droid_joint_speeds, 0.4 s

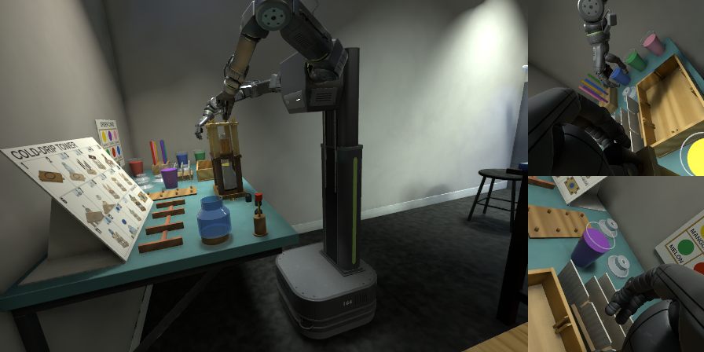R joints 107 80 -123 102 98 -37 -13, 504 -375 953, 0 0 -100, 87 49 0, 33, tips 13 17 104, 20 62 105, 6 62 105, -8 34 55, -18 33 50. L joints 117 32 -118 125 70 -23 32, 415 -43 1054, 16 -16 -97, -23 95 -20, 14, tips 13 -26 104, 20 -50 105, 4 -56 106, -9 -36 47, -18 -35 43. Torso joints 742. Base. Camera 569 1002 1032, -27 -93 -24, -95 29 -7

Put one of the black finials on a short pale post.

[0.00, 0.00, 0.00, 0.00, 0.00, 0.00, 0.00, 0.59, 0.000, 0.000, 0.000, 0.000, 0.000, 0.000, 0.000, 0.000, 0.000, 0.000, 0.000, 0.000, 0.000, 0.000, 0.000, 0.00, 0.00, 0.00, 0.00, 0.00, 0.00, 0.00, 0.81, -0.002, 0.044, 0.012, 0.003, -0.018, 0.007, 0.000, -0.036, 0.013, 0.000, 0.000, 0.000, 0.000, 0.000, 0.000, 0.000, 0.000, 0.000, 0.000]
